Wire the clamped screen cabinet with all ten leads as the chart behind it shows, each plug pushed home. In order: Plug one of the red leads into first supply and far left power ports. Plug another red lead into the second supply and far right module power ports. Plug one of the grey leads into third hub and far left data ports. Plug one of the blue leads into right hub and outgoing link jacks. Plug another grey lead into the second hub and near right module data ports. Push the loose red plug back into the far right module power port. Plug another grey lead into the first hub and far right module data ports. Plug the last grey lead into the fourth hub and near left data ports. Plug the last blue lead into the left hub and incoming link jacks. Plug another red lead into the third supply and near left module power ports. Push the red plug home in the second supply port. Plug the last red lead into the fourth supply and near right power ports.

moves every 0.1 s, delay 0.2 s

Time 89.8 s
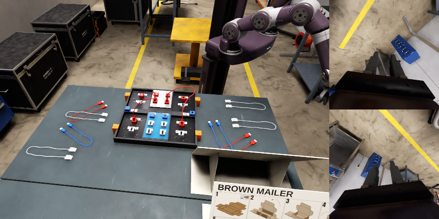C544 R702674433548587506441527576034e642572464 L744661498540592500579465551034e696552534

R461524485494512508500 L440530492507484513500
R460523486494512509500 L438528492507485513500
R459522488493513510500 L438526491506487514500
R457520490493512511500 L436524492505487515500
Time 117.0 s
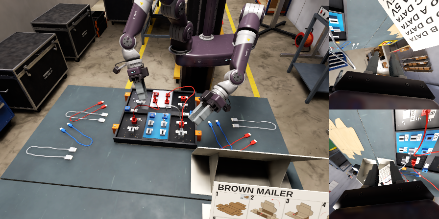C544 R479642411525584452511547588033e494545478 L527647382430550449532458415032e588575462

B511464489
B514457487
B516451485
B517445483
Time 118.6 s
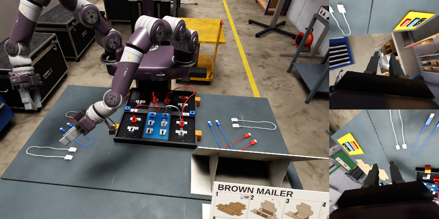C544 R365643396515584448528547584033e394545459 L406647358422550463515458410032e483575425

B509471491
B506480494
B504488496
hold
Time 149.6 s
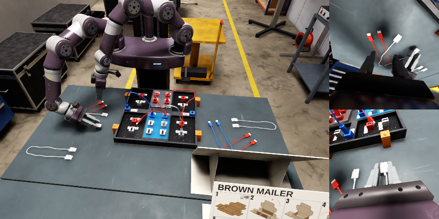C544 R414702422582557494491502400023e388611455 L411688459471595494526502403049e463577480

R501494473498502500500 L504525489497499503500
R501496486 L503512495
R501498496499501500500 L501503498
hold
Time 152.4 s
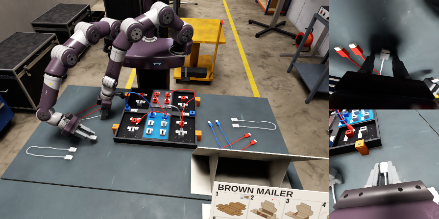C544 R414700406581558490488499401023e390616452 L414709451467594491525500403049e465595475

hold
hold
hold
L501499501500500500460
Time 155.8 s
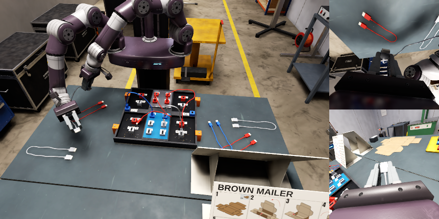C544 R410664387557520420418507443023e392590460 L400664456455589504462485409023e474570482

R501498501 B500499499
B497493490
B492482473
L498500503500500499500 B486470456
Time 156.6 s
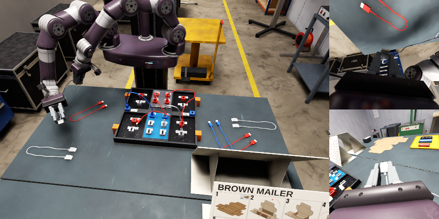C544 R378664406546519413411507454023e367590484 L378664476457589510450486415023e452569493

B489477465
B495489483
hold
hold
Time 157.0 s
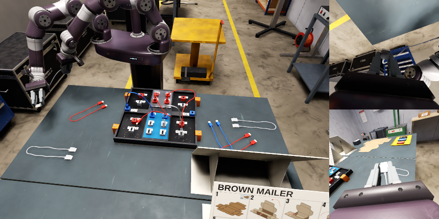C544 R350664428534519408406507466023e353590502 L359664497458590516439485422023e438569501

hold
hold
hold
hold
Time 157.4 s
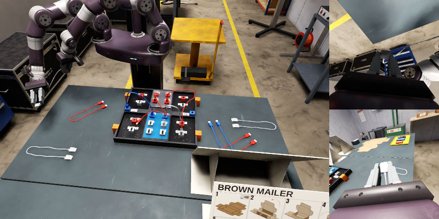C544 R351664427534520408406506466023e353590502 L360664496458589516439486422023e438570501

hold
hold
hold
hold
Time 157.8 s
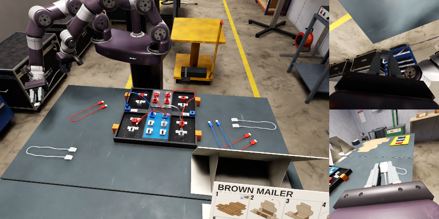C544 R351664427534520408406506466023e353590502 L360664496458589516439486422023e438570501

R499497498500507498500 L510501493498505499500
R497496495501514497500 L521503484496511497500
R495496494503520496500 L531504475496516496500
R493496495504524495500 L536504470495519495500
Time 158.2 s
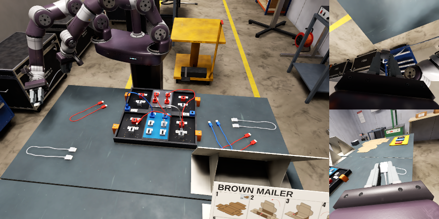C544 R350664426528519406404508473023e355589501 L362665494460590516435485425023e439569499

R492496498504525495500 L536504470495520496500
R492497502504525495500 L536504471495519496500
R494502507504525494500 L535505472495518496500
R497509513505525494500 L535509474496518496500
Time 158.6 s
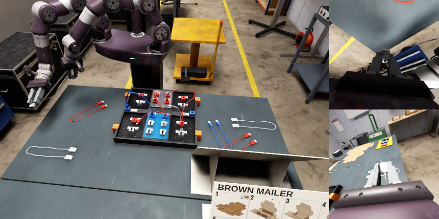C544 R346662424497524403401516506023e364583499 L376667482470593520417485447023e444569492

R502523523508524493500 L535517478498517496500
R507536532510524492500 L536523481499516496500
R510542538511523492500 L536528486500514495500
R512544541512521494500 L537530490501513495500
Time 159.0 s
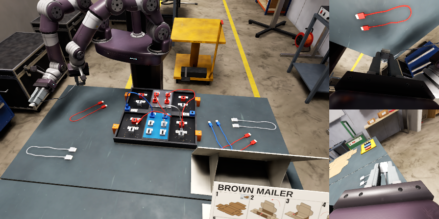C544 R345669432467534412412523542023e373582495 L391672471481595523405488470023e447571485

R513542544512519496500 L537531493501512495500
R514540546512518498500 L537533495502512495500
R514536549512517500500 L538534496503512496500
R514532550513516502500 L539533496503512497500
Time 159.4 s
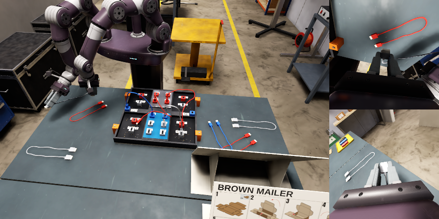C544 R349687449447551432430520569023e382590489 L406685467492596528401495489023e447579479

R511524545511514504500 L534528498502510498500
R508517537509511504500 L527523497502508498500
R505508522505506503500 L515521487501505498500
R502502508502502501500 L503520476
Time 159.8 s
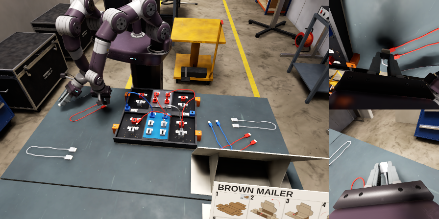C544 R354699468433558453446505584023e392598485 L421699466501594533400499505023e449587473

L498518476
R500500500 L498513481
L499507488
L500503494499500501527
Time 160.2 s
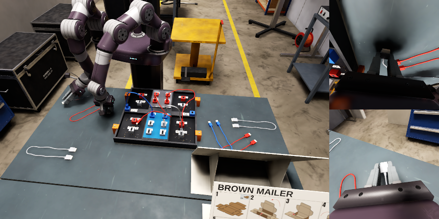C544 R354701472431558458449501586023e394599485 L423707457504594535400501508023e448596467

hold
L500500500
hold
L500498501
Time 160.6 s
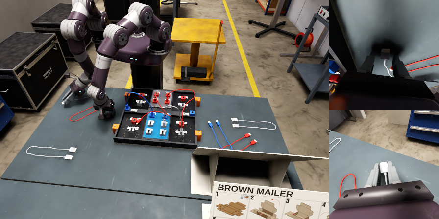C544 R355701472431558458449501586023e394599485 L423709454503594534400500508050e448598466

L500495501
L501493501
R500499501 L501494501495500500500
R498499502500500499500 L501496500489500501500
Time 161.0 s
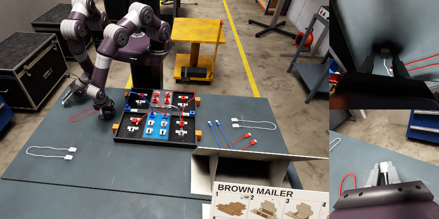C544 R355701472431558458449501586023e394599485 L423708454503594534400500508050e449596466

R497499502499499499500 L500497500484500501500
R497499503499499499500 L500497500482500501500
R496499503499499499500 L501497500481500501500
R496499503499499498500 L501497499481500501500
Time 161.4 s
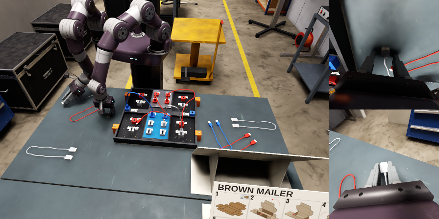C544 R354701472432559457448502585023e391599486 L423706454502599517400500508050e448589473

R496499502499498498500 L501495499480500502500
R497499502 L501493500479500502500
R497499503499499499500 L500494500476500502500
R497498503498499499500 L500495499474499502500
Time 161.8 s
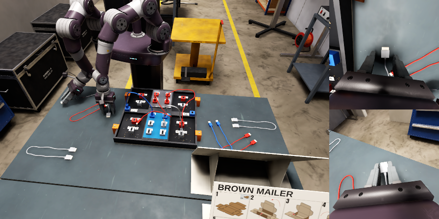C544 R352701473434560455446505584023e387598487 L423705454499599488400500508050e449585483

R497498503499498499500 L501496499473499502500e512517534
R497499502499498499500 L501496498473499502500e496511523
R496499502500497499500 L498496498472500503500e486514519
R497499502500496500500 L499496500470500503500e481521521
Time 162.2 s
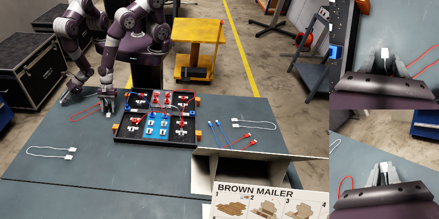C544 R350700474436560453445507583023e383598489 L423703454497589454400501508050e454591498

R499498503500496500500 L499495501471500503500e478523519
R500498503500497500500 L500496501478500503500e482522514
L500497501486500502500
R501499500500499501500
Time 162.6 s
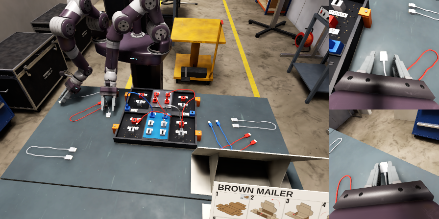C544 R349700475439561449441507580023e379598491 L423702454494564424400500508050e446600505

hold
hold
hold
hold
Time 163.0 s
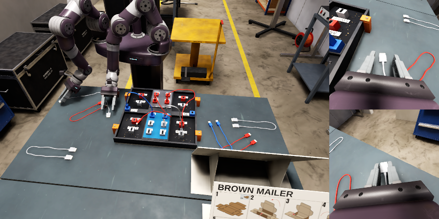C544 R349700475439560449440507579023e379598491 L423702454493558418400500508050e446602506

L501500499501498500500
L502502498503494500500e490498495
L502503497504491500500
L501503496504490500500
L502503496505490500500
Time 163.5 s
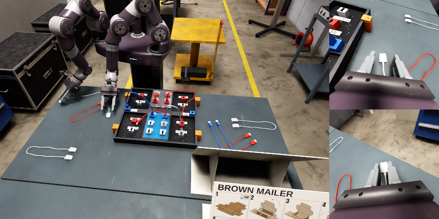C544 R349700475439560449440507579023e379598491 L423702453498560420400500502050e442601504

L501502498504493500500
L501503499
L501504500500499500500
L501505500
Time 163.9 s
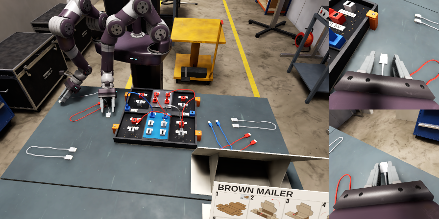C544 R349700475439560449440507579023e379598491 L423704452508564424400500490050e440601502

L501504500
L501504500
L501504501
L501503501
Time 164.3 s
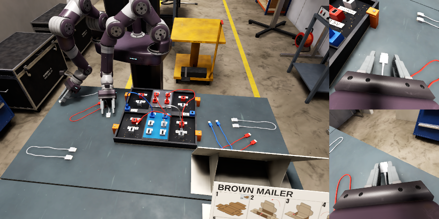C544 R349700475439560449440507579023e379598491 L423706451508564424401500490050e440604502

L501503501
L501499501
hold
hold
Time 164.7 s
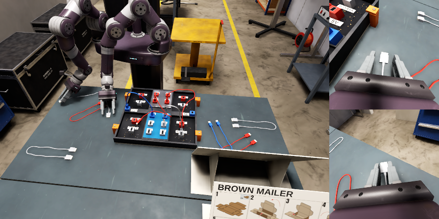C544 R349700475439560449440507579023e379598491 L423707451508563423401501490050e439604502

hold
hold
hold
L501499500500500500460
L501499500500500500460
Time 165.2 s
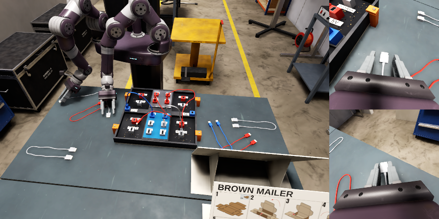C544 R349700475439560449440507579023e379598491 L423707452508564424401500490050e440604502

L501499500500500500462
hold
hold
hold
hold
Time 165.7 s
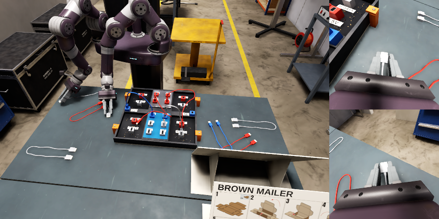C544 R349700475439560449440507579023e379598491 L423707451508564424401501490023e440604502

hold
L501492501
R501497500 L500484500500501501500
R501488498499502500500 L490478494500505503500
R501477496498504500500 L478475487501509505500
R501466494498505500500 L469467481501514506500
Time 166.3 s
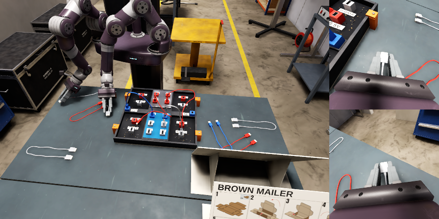C544 R349698474439560449440507580023e379596491 L421702450504564424400499494023e442599502

R501459492497506500500 L463458478500518508500
R503455492496507500500 L463452479499520508500
R506455494496507499500 L465449481499520507500
R512459500498507497500 L470449486501523505500
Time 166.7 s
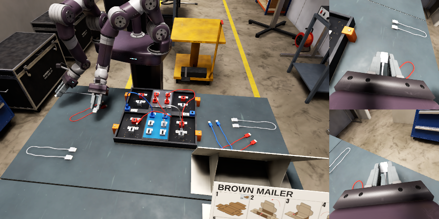C544 R349682471435558451447511584023e386580493 L405685442479564426402489518023e449587498

R519465507500508493500 L477453492504527501500
R528481515504509488500 L493472504510527494500
R536496521507509483500 L510493515516525488500
R541505522508509479500 L524504523521521485500
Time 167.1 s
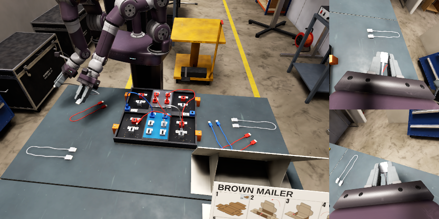C544 R356669474436565459459516590023e395562501 L396668439455569444415485550023e460574496

R544508520508509477500 L532504527525515484500
R543506516507508477500 L535500527529505485500
R540504512505508478500 L537497526531495486500e498474480
R536503507504508480500 L536493522530486487500
